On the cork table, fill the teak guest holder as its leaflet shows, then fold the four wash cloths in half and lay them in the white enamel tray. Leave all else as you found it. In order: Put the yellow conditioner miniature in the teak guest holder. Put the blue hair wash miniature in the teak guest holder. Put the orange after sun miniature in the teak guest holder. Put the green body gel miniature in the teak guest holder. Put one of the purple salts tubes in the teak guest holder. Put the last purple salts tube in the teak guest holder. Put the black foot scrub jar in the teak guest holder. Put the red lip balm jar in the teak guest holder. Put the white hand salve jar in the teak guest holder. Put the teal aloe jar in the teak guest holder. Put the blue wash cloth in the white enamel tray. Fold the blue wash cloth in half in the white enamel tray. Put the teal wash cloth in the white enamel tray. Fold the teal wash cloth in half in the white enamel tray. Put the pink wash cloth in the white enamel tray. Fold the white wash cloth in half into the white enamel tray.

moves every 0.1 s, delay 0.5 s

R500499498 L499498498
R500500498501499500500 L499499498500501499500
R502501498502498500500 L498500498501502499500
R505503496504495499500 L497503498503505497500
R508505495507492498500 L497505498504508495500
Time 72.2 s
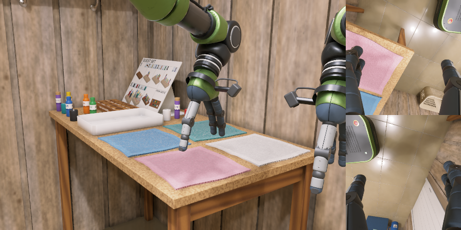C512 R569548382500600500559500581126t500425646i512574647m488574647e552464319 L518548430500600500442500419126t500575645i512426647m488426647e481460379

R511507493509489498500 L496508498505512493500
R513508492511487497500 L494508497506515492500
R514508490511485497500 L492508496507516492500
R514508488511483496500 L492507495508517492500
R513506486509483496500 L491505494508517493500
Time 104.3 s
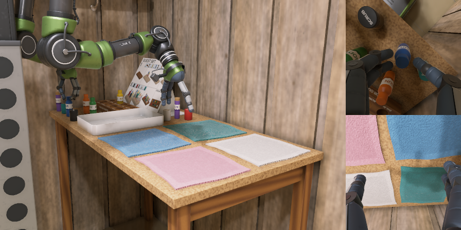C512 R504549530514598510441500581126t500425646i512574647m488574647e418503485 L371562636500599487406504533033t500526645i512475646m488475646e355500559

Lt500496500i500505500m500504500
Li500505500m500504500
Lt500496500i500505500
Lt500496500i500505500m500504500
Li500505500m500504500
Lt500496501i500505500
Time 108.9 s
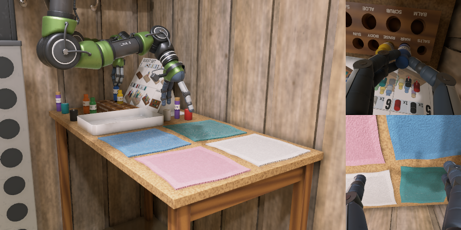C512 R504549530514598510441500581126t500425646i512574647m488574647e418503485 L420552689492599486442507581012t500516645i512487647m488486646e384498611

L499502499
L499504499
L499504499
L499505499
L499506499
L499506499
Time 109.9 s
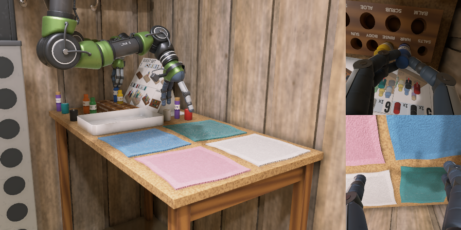C512 R504549530514598510441500581126t500425646i512574647m488574647e418503485 L420554689492599486442507581012t500516645i512487647m488486646e384498611

L499506499
L499505499
L499504499
L499503499
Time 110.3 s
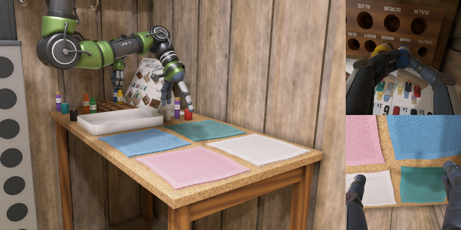C512 R504549530514598510441500581126t500425646i512574647m488574647e418503485 L420556689492599486442507581012t500516645i512487647m488486646e384498611

L500502499
L500501499
Lt500489496i500513494
L499500499
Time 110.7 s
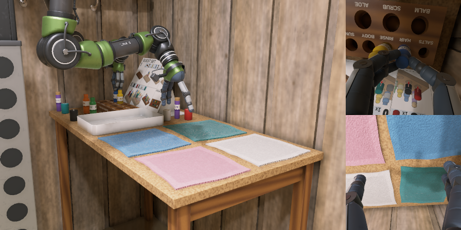C512 R504549530514598510441500581126t500425646i512574647m488574647e418503485 L420559689492599486442507581012t500516645i512487647m488486646e384498611

L499501499
hold
hold
L500499500
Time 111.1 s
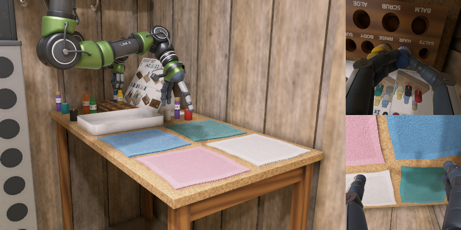C512 R504549530514598510441500581126t500425646i512574647m488574647e418503485 L420560689492599486442507581012t500516645i512487647m488486646e385498611

hold
hold
L499499499
hold
hold
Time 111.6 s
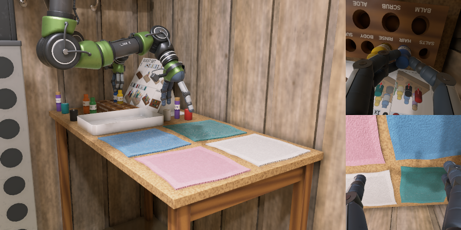C512 R504549530514598510441500581126t500425646i512574647m488574647e418503485 L420560689492599486442507581012t500516645i512488646m488486646e385498611

Lt500494498i500508497m500505498
Lt500499500i500501500m500501500
Lt500501500i500499500m500499500
Lt500502500i500497500m500497500
Lt500503500i500497500m500496500
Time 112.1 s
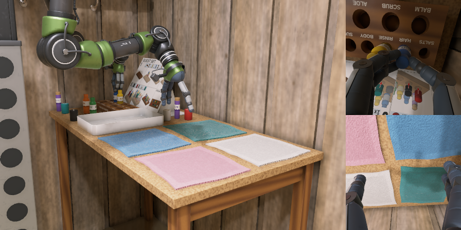C512 R504549530514598510441500581126t500425646i512574647m488574647e418503485 L420560689492599486442507581012t500516645i512488646m488486646e385498611

Lm500497500
hold
hold
hold
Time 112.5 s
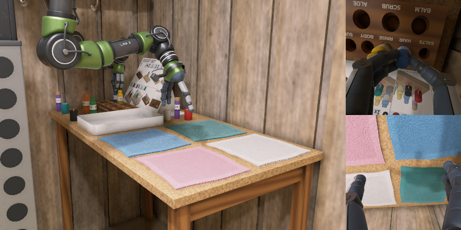C512 R504549530514598510441500581126t500425646i512574647m488574647e418503485 L420560689492599486442507581015t500518646i512486647m488485646e385498611

Lt500499500
hold
hold
L499495499t500500499i500499500
